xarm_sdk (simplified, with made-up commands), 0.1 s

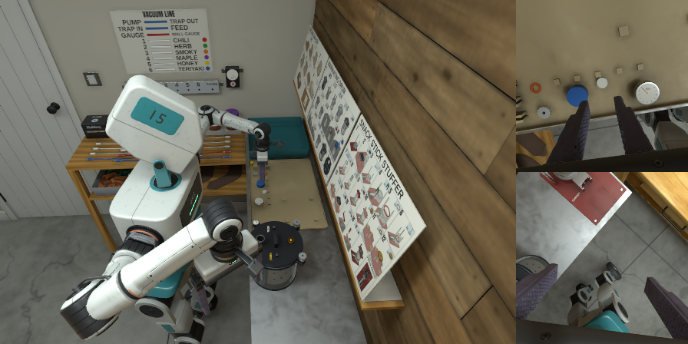R 359 -338 1295, 0 0 -100, -72 -70 0, 128. L 325 441 969, 0 -1 -100, 16 -99 1, 36. Base. Camera 481 -702 1997, -11 75 -66, 99 15 -1
right.set_servo_cartesian([358.7, -337.8, 1294.5, -180.0, 0.0, -45.9])
right.set_gripper_position(850)
left.set_servo_cartesian([324.8, 441.4, 968.9, 179.6, 0.2, 9.3])
left.set_gripper_position(241)
base.move(0.0, 0.0, 0.0)

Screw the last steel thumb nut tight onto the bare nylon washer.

right.set_servo_cartesian([359.1, -337.7, 1294.5, -180.0, -0.1, -45.9])
left.set_servo_cartesian([306.0, 487.2, 947.4, 180.0, -0.2, 13.8])
base.move(0.1, 0.0, 0.0)
